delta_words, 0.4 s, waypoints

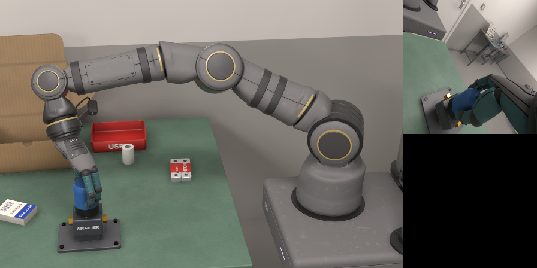R -208 709 1047, -1 100 1, 53 1 -85, 37, tips 13 14 104, 20 64 105, 5 64 105. Base. Camera 808, 0 48 88, 100 -1 0

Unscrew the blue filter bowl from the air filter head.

R left 2 up 4 tipnear 1 cw 10 tipright 1 open 4t500498500i500502500m500501500 B500500500
